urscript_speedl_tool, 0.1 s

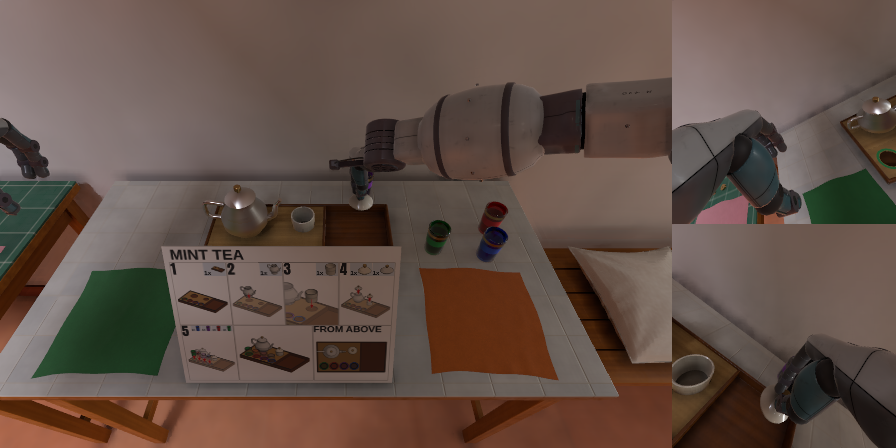R 62 592 640, 0 100 2, -10 -2 100, 4, tips 22 43 153, 31 64 154, 6 71 155. L -537 380 422, 1 100 -1, 13 -1 -99, 70, tips 22 -13 154, 30 -103 154, 6 -103 154. Base. Head 0 49. Camera 724, 0 75 66, 100 0 0

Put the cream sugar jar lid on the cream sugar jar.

speedl(in_tool([0.228, -0.021, -0.045, 0.01, -0.01, -0.08]), a=5) # right
rq_move(255) # right
set_thumb([0.000, 0.000, 0.000]) # right
set_index([0.000, 0.000, 0.000]) # right
set_middle([0.000, 0.000, 0.000]) # right
speedl(in_tool([0.000, 0.000, 0.000, 0.00, 0.00, 0.00]), a=5) # left
rq_move(105) # left
set_thumb([0.000, 0.000, 0.000]) # left
set_index([0.000, 0.000, 0.000]) # left
set_middle([0.000, 0.000, 0.000]) # left
set_base([0.000, 0.000, 0.00])
set_head([0.00, 0.00])
